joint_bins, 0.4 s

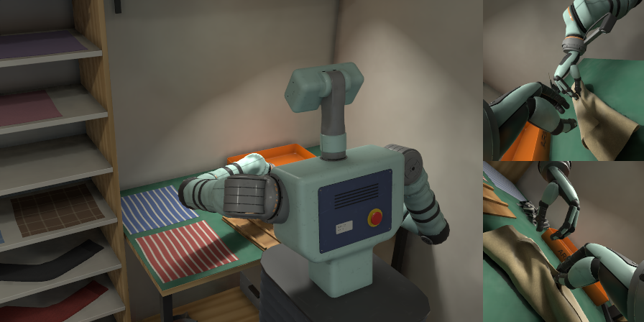R joints -2 35 -7 133 33 -60 35, 444 -246 49, 39 8 -92, 89 20 40, 0, tips 13 33 105, 19 41 105, 4 36 104. L joints 74 20 -67 81 101 -41 -19, 463 -167 77, -1 -34 -94, -2 94 -34, 21, tips 13 -23 104, 17 -56 105, 3 -56 105. Torso joints 197. Base. Camera -899 811 1013, 78 -44 -44, -49 -87 2

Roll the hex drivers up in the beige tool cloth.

128 128 128 128 128 128 128 0 128 128 128 128 128 128 128 128 128 129 117 127 117 126 130 124 65 128 128 128 128 128 128 128 128 128 128 128 128 128
